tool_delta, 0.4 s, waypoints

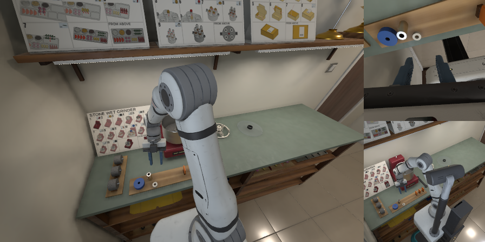R -132 570 368, 3 91 -42, 100 0 7, 41. Base. Camera 731, 0 63 78, 100 0 0

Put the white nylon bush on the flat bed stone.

R500477612484499464500 B500500500
